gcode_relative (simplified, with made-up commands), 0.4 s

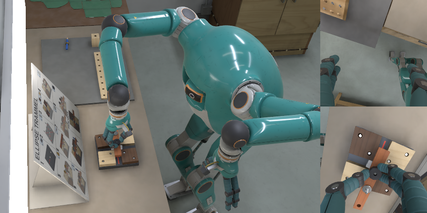R 501 77 67, -1 1 -100, 99 15 -1, 14, tips 0 -15 144, 12 15 146, -12 17 146. L 353 463 237, 0 0 -100, 0 -100 0, 126, tips 0 75 145, 12 -74 147, -12 -74 147. Base. Camera 929 986 1339, -37 -57 -73, -89 46 9

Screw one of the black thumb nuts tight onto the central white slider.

T1 G91 G1 X0.7 Y2.9 Z-1.1 A-0.5 B-0.6 C-44.1 S0.2
